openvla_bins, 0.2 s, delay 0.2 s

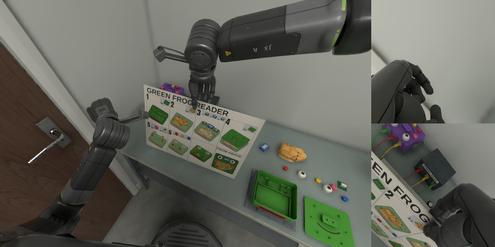R 33 -64 511, -4 81 58, 17 -57 81, 0, tips 16 41 124, 21 53 125, 5 51 124, -12 48 122, -27 51 108. L -291 -35 585, -32 18 93, 46 89 -2, 9, tips 18 -30 107, 18 -64 108, 7 -43 74, -10 -40 66, -21 -39 60. Base. Head 6 49. Camera 668, 0 -66 -75

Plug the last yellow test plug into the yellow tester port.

128 129 130 128 128 128 0 128 128 128 128 128 128 128 128 128 128 128 128 128 128 128 128 128 128 128 128 128 25 128 128 128 128 128 128 128 128 128 128 128 128 128 128 128 128 128 128 128 128
